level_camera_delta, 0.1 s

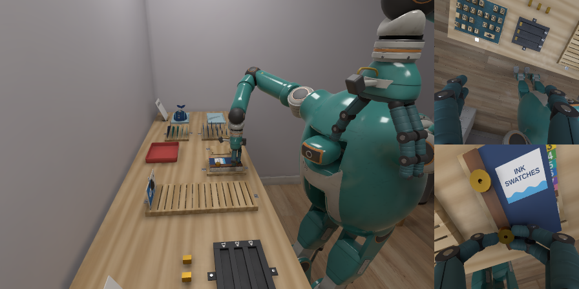R 89 534 998, 1 100 0, 24 -1 97, 16, tips 0 -20 129, 12 15 130, -12 12 130. L 266 173 380, 0 100 0, -34 0 94, 126, tips 0 75 145, 12 -74 147, -12 -74 147. Base. Camera 580, 0 40 92, 100 0 0

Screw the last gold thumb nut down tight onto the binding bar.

R500500499501556500485t500506497i500494497m500496498 L500500500 B500500500
